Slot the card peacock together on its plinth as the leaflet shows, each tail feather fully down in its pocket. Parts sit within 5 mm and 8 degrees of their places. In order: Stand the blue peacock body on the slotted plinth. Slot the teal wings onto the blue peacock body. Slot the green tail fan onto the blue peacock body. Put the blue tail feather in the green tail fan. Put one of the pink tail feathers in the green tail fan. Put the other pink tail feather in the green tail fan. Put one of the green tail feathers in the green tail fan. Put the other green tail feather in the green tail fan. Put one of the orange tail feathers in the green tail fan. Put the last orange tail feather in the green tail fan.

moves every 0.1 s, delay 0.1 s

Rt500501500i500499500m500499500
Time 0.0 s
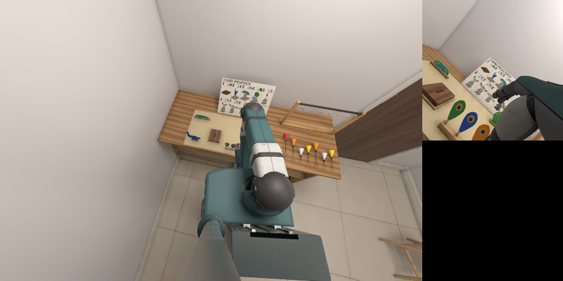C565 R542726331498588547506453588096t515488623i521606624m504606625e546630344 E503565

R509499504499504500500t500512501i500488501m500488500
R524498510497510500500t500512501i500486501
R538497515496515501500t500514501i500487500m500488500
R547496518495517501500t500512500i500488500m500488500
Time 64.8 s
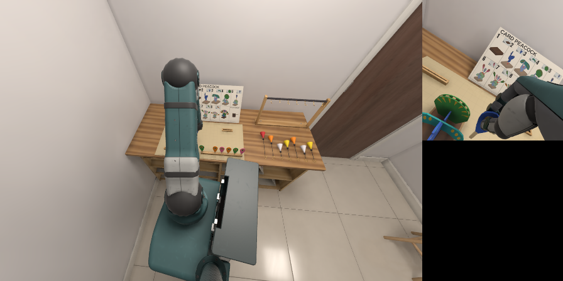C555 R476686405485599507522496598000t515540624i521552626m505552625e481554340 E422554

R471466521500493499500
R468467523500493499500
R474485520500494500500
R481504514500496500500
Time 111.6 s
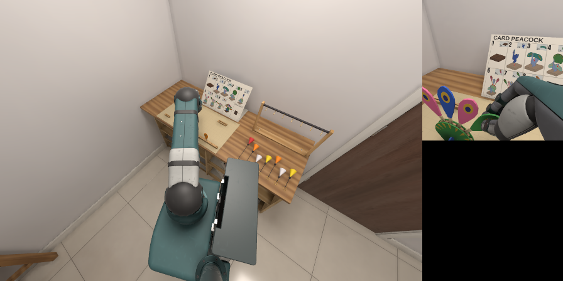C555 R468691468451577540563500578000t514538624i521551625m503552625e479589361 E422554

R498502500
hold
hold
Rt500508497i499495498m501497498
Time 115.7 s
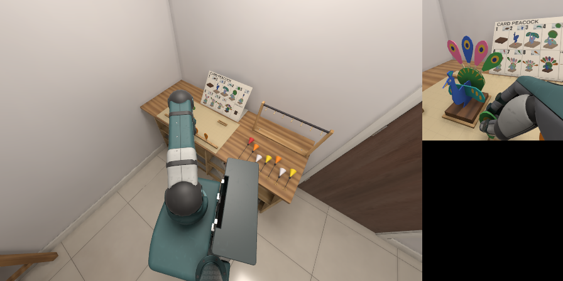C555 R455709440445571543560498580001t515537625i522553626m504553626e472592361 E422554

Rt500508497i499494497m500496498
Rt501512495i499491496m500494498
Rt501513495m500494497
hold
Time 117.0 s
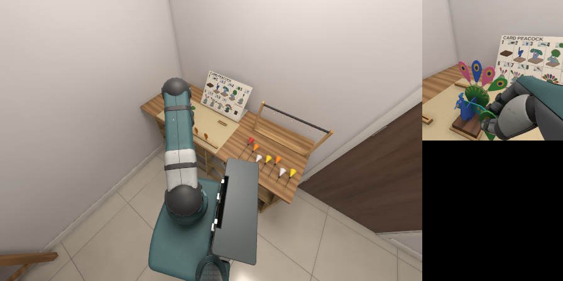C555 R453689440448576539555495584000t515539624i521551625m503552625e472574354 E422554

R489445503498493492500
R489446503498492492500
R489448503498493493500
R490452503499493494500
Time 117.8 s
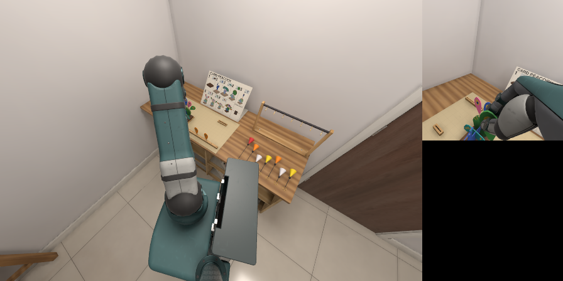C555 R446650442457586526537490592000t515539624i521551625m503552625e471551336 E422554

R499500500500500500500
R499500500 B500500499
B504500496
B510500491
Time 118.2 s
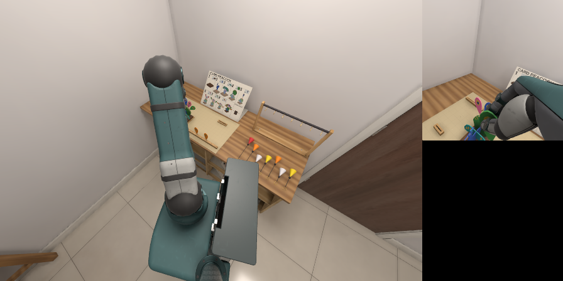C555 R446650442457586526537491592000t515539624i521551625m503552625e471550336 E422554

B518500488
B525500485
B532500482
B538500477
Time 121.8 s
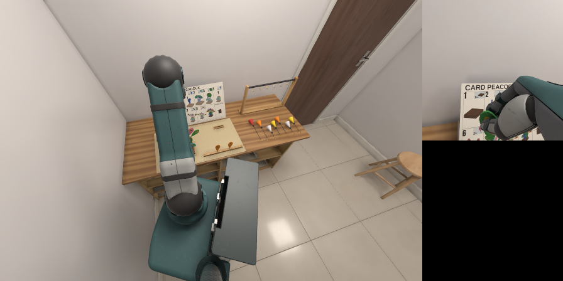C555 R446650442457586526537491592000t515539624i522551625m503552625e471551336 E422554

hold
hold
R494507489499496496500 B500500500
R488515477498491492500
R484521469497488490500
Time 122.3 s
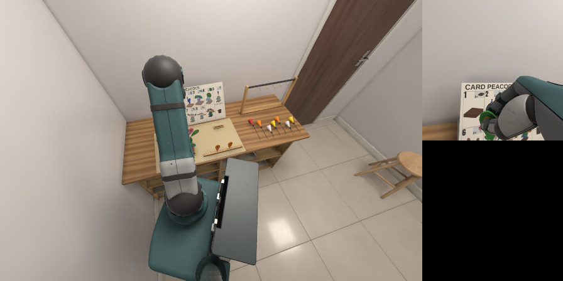C555 R445652440458587525535490593000t515539624i522551625m503552625e470550335 E422554

R482523465497487489500
R482524464497486489500
R483524464497485489500
R484524464497485489500
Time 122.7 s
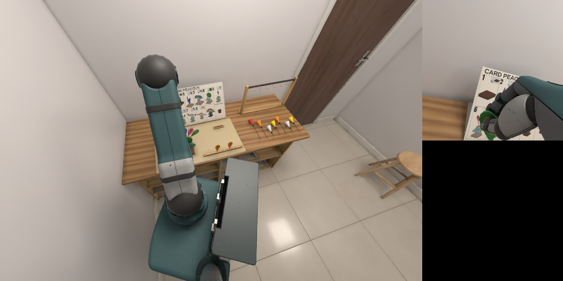C555 R439661426468594514515490598000t515539624i522551625m503552625e467549333 E422554

R485524463498485490500
R487524463498485490500
R487524464498485490500
R487524464497485490500
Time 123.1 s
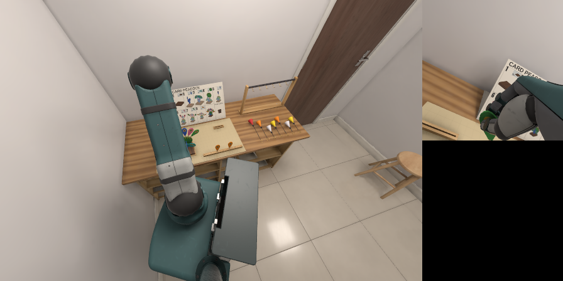C555 R433671410481598506492493599000t515539624i522551625m503552625e463549332 E422554

R489524466498486491500
R498523475499489493500
R506521486500493495500
R506513494500497497500
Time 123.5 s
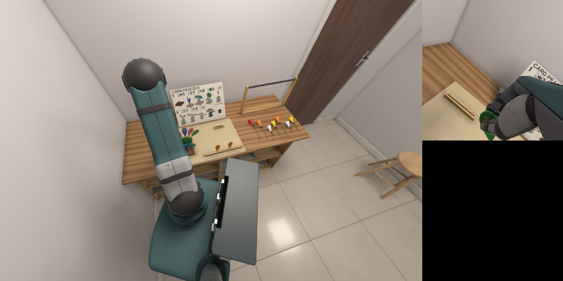C555 R431682397494600501472497596000t515539624i522551625m503552625e460551334 E422554

R502505499
hold
hold
hold
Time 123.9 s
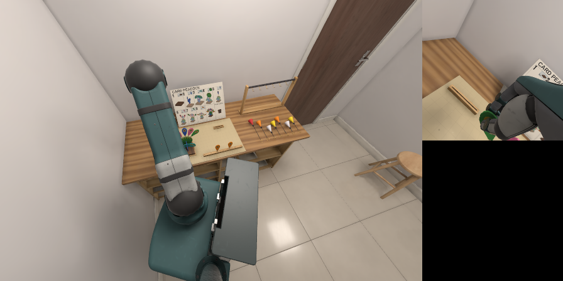C555 R432685396497600501469498595000t515539624i522551625m503552625e459553335 E422554

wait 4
R502499499500502501500
R503499497500503502500
R504501498500503502500
R505504500
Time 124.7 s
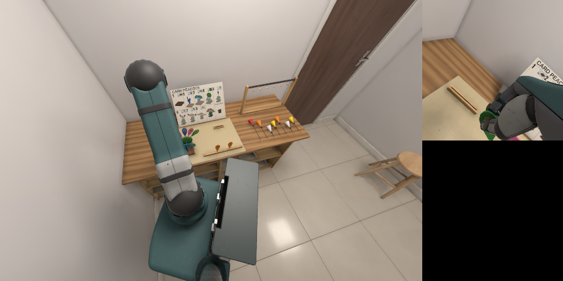C555 R433685395495600501471498596000t515539624i522551625m503552625e459553335 E422554

R505506501
R505506501500500499500
R504504501
hold
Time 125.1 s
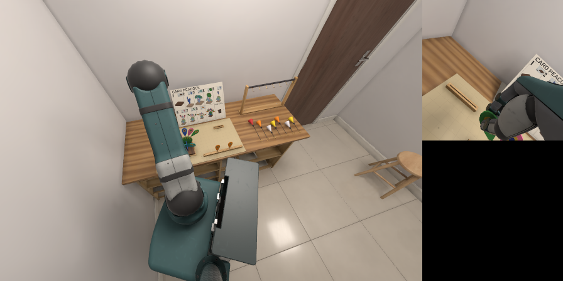C555 R435687395495600501473498596000t515539624i522551625m503552625e460554336 E422554

hold
R500500500
R500501500
R503504501
R505506501501501500500
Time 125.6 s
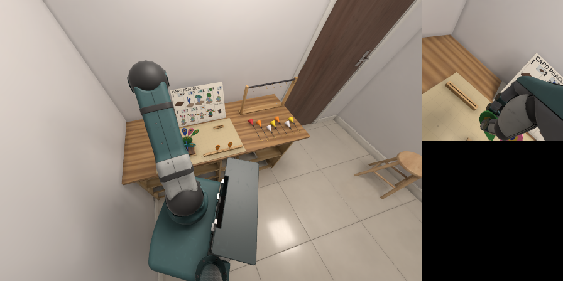C555 R435688395495600501473498596000t515539624i522551625m503552625e460554337 E422554

R506508502
R506508501
R504505501
hold
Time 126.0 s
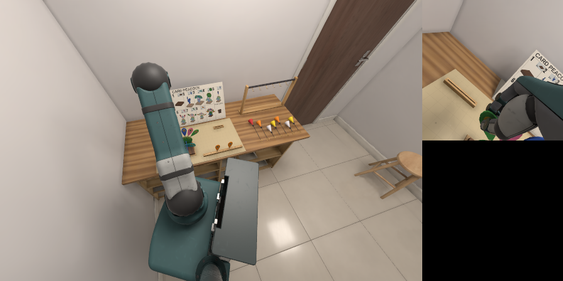C555 R438691396496600502474497596000t515539624i522551625m503552625e460556339 E422554

R501500500500500500500
hold
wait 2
Rt500507498i499495498m501498499
Rt500501500i500499500m500499500
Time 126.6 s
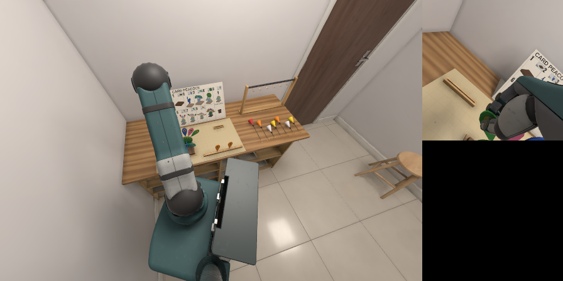C555 R438691396496600502474497596000t515539624i522551625m503552625e460557339 E422554

Rt500498500i500502500m500502500
Rt500496500i500504500m499504500
Rt500490500i501513501m500509499
Rt500486500i500516500m500514500
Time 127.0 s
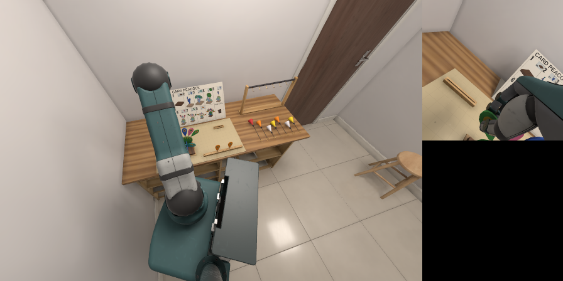C555 R438691396496600502474497596002t515536625i522553625m503554625e460557339 E422554

Rt500491499i499512499m501512500
Rt500496499i499505499
hold
hold
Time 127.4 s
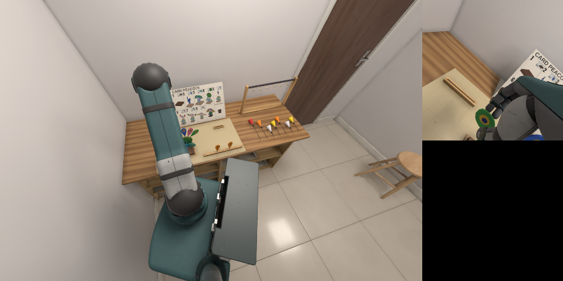C555 R438691396496600502474497596028t515525624i521568625m504568625e460557339 E422554

R497491499500499500500
R492476498500498500500
R498464499501497499500
R514458503503497496500
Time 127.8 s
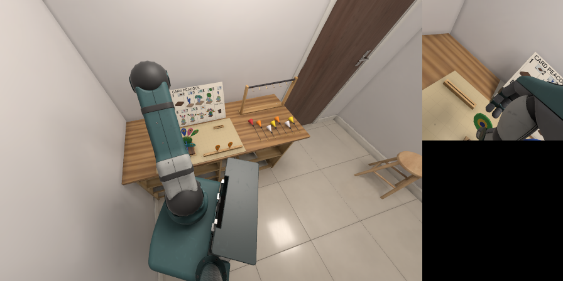C555 R436687396496600502473497596028t515525624i521568625m504568625e461553336 E422554

R527458507504497494500
R535460509505498493500
R541468509505498492500
R547481506505499491500
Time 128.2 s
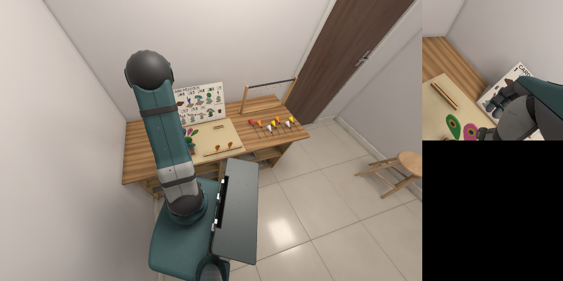C555 R446669398503600508469493595028t515525624i521568625m504568625e468543324 E422554

R551498502505500490500
R552513498505500490500
R552522496504501490500
R551525495503502491500
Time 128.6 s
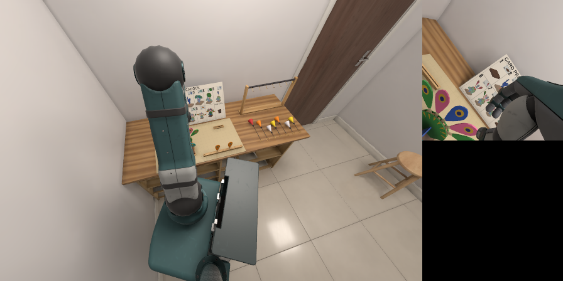C555 R466667399516597515467491594028t515525624i521568625m504568625e475540322 E422554

R551526495503502491500
R551526495503502490500
R551526495503502490500
R551526495502502490500
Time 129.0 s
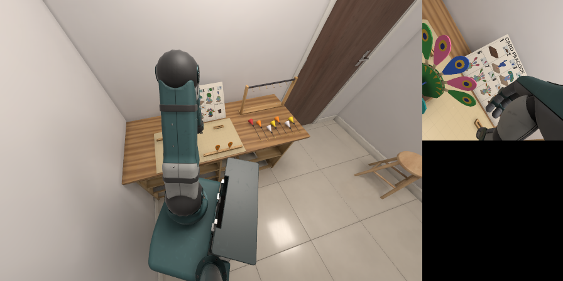C555 R487677397529594519468491594028t515525624i521568625m504568625e483546331 E422554

R551526494501502489500
R550526495501502489500
R550526495501502490500
R551526494501503490500
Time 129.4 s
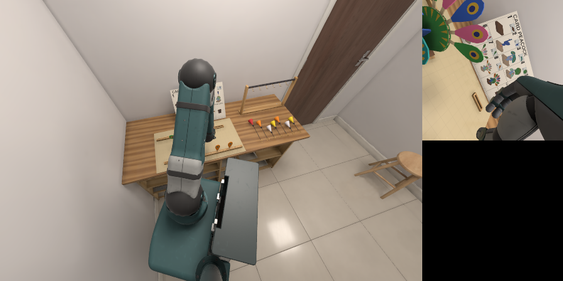C555 R508688394543588519469494595028t515525624i521568625m504568625e493555340 E422554

R548524495500502490500
R543522495500502490500
R531516496500501493500
R516508498
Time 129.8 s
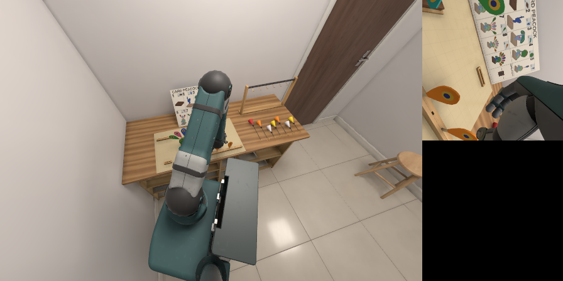C555 R528698392556581518472498596028t515525624i521568625m504568625e505566345 E422554

hold
R501499499500500500500
hold
R502505500t500504500i500496500m500496500
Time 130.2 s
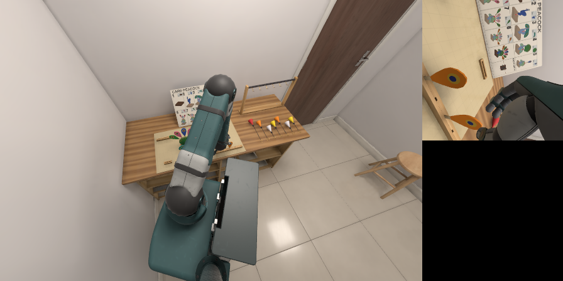C555 R532700392559579517473499596028t515525624i521568625m504568625e508569346 E422554

R504514500501501500500
R505521500i500496500m500495500
R505523500501502500500t500503500i500496500m500495500
R504518500i500496500m500495500
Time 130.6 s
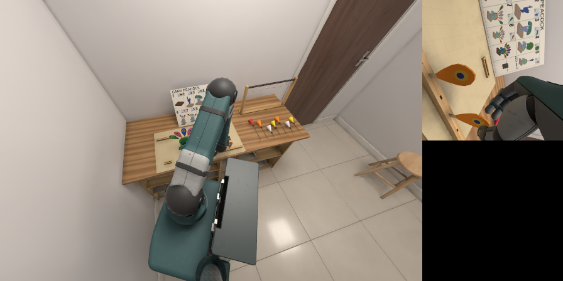C555 R533705391559579517474499596021t516528624i521564625m504564625e510574348 E422554

R502509499t500502501i500496500m500495500
Rt500503501i500496500m500495500
Rt499503500i500496500m500495500
Rt499505500i500496500m500495500
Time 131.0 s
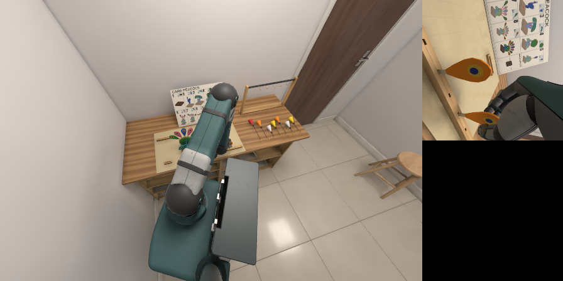C555 R534710391559579517475498597013t516531624i521560625m504558625e511578350 E422554

Rt500505500i500495500m500495500
Rt500505500i500495500m500495500
Rt500505500i500495500m500499500
Rt500505500i500496500
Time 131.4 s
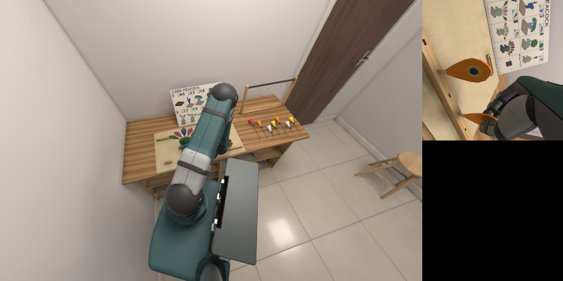C555 R534710391559579517475498597002t515536625i521554625m504553626e511578350 E422554

Rt500502499i500498499m500498499
Rt501506498i499495498m500495498
Rt501511495i499492496m500494497
Rt501513495i499491496
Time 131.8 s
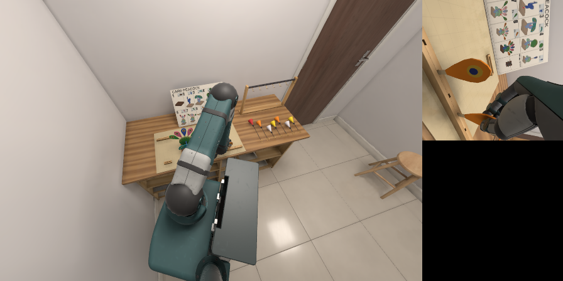C555 R534710391559579517475498597000t515538624i521553626m504552626e511578350 E422554

Rm501494498
R500493500
R499481501500500501500
R493476511501502504500
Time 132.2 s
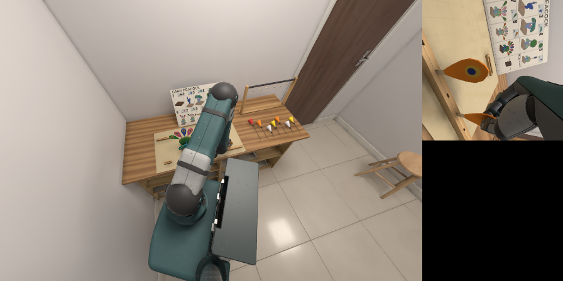C555 R534708391559579517475498597000t515539624i521552625m504551626e511577349 E422554

R484480528504504510500
R478485542505506515500
R474488549505506517500
R473491549504507517500
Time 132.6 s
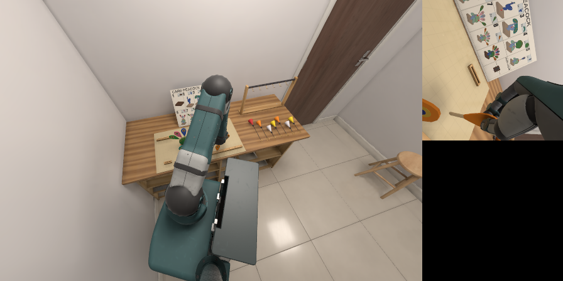C555 R527700404547587518482489598000t515539624i521552625m505551626e506570348 E422554

R472494549504507518500
R471497549504508518500
R471500549504508518500
R473501547504508517500
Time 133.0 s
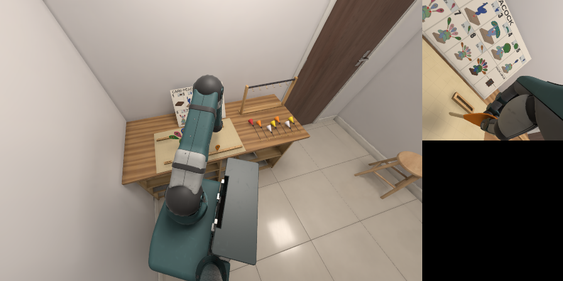C555 R516698425526595519497481598000t515539624i521552625m505551626e499572351 E422554

R475502542503508515500
R482502530502506511500
R491501514
R497500503
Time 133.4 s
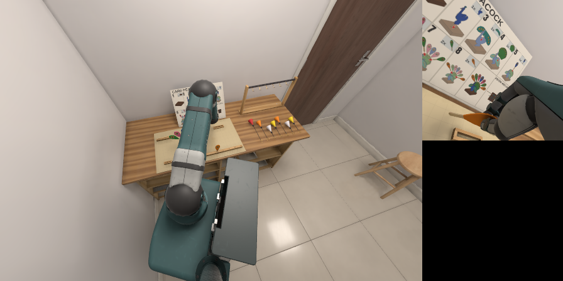C555 R507700441509597521511478597000t515539624i521552625m505551626e494579355 E422554

hold
hold
hold
R500500500
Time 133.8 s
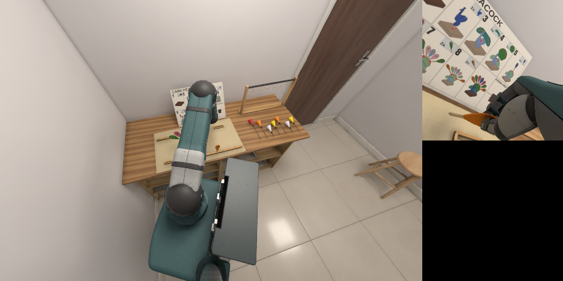C555 R506700441509597521511478597000t515539624i521552625m505551626e494579356 E422554

B496500503
B489500508
B481500513
B473500518
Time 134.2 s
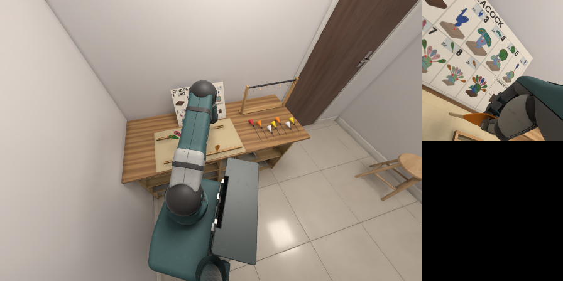C555 R507700441509597521511478597000t515539624i521552625m505551626e494579356 E422554

B465499523
R500500500 B458499529
B452499532
R500500500 B446498536
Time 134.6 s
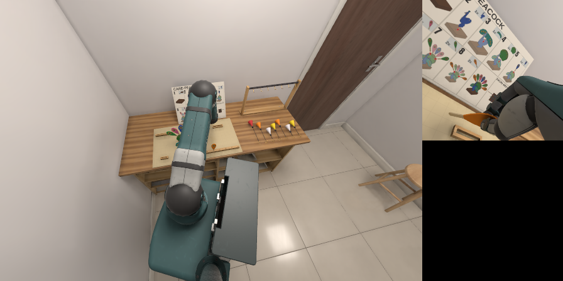C555 R507700441509597521511478597000t515539624i521552625m505551626e493579356 E422554

B441498541
R499500500500500500500 B437497543
B433497545
B430497547
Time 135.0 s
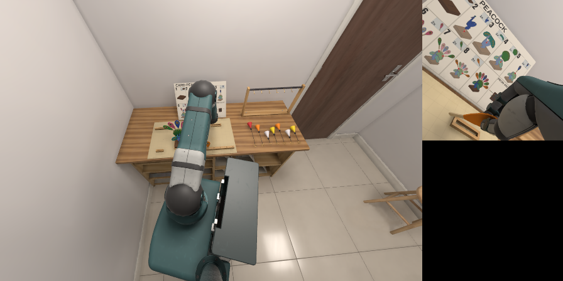C555 R506700441509597521511478597000t515539624i521552625m505551626e492580357 E422554

B428497547
B427497549
B427497550
B427496550
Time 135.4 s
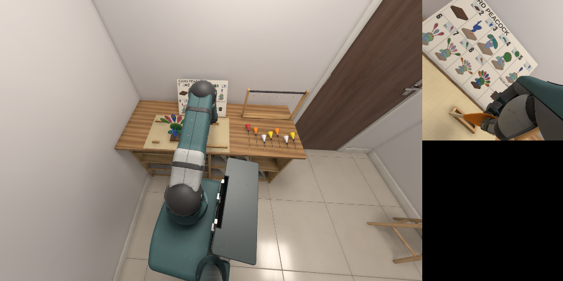C555 R506700441509597521511478597000t515539624i521552625m505551626e492580357 E422554

B430497548
B433497544
Rt501512496i499493497m500494496 B435497543
B440497541
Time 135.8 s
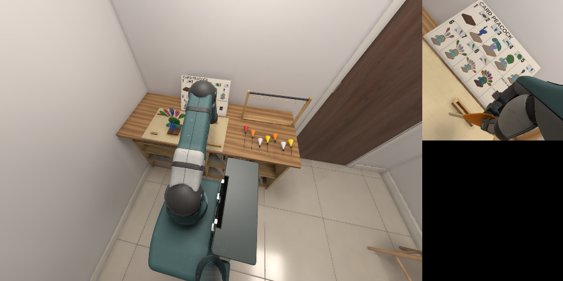C555 R506700441509597521511478597000t515539624i521552625m505551626e492580357 E422554

B445498536
B451498532
B457499528
R500500500 B464499523
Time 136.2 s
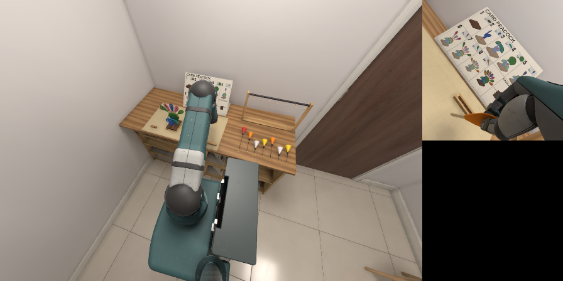C555 R506700441509597521511478597000t515539624i521552625m504550625e492580357 E422554

R500500500 B471499519
B480499515
R500500500i500492497m500495498 B488499508
hold
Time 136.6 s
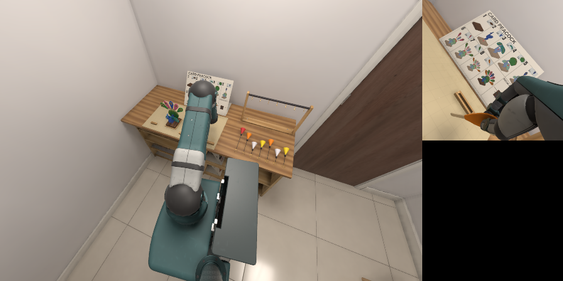C555 R506700441509597521511478597000t515539624i521552625m504550625e493580356 E422554

hold
hold
hold
hold
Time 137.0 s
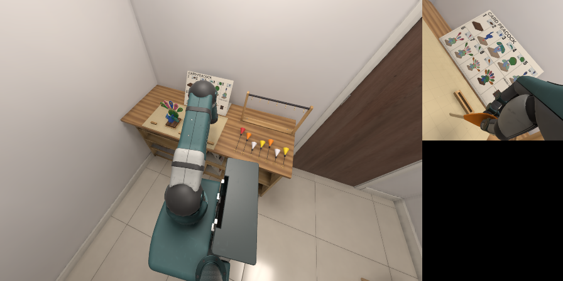C555 R506700441509597521511478597000t515539624i522552625m504551625e494580356 E422554

R497500501500500501500 B500500500
R483499504501502505500
R468497508501504511500
R456496512501505515500
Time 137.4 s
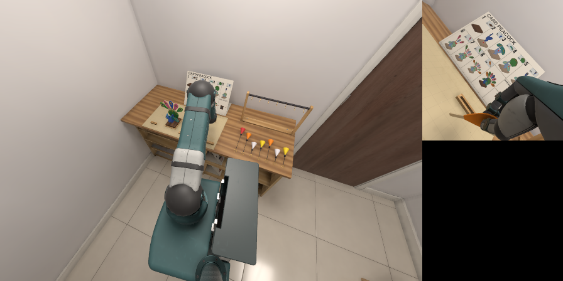C555 R502699442504597522514478596000t515539624i522552625m504551625e492580356 E422554

R450496514501506516500
R447496514500506517500
R447496514499507518500
R447496514499507517500
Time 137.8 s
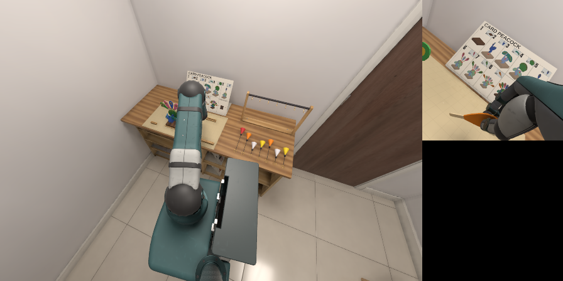C555 R480698448483596523527482595000t515539624i522552625m504551625e484581358 E422554

R448497514499506516500
R453499514500504513500
R462501513500502509500
R477502508
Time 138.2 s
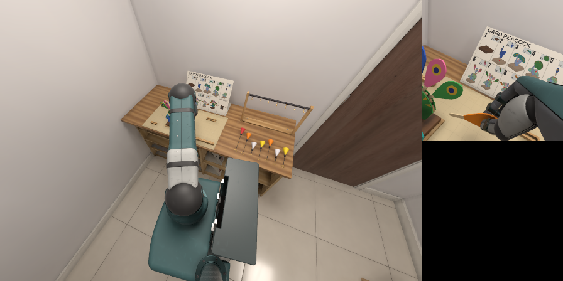C555 R460697455465591524537490592000t515539624i522552625m504551625e475584359 E422554

R492501502
hold
hold
R497498502501499500500
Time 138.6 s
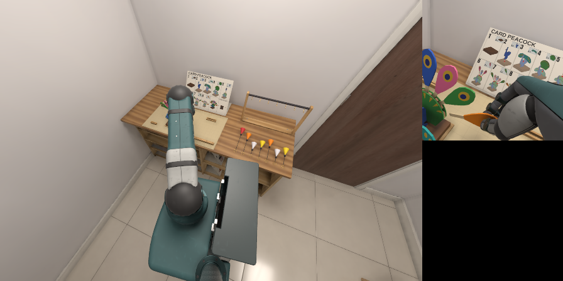C555 R456697456463590524538491592000t515539624i522552625m504551625e472586360 E422554

R495497503
R494499503
R494501503
R493503503500499500500
